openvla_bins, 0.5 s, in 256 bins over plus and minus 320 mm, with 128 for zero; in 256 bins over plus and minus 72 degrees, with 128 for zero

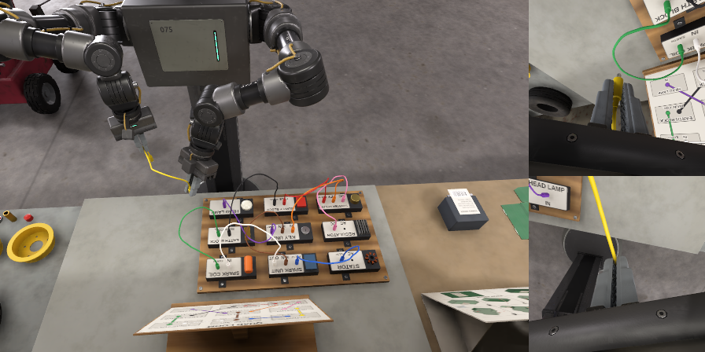R -354 -83 931, 0 61 79, -88 37 -29, 3. L -218 42 945, -32 82 47, 75 52 -40, 10. Base. Camera 1032, 0 -62 -79

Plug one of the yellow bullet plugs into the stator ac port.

128 128 128 128 128 128 0 128 128 128 128 128 128 0 128 128 128
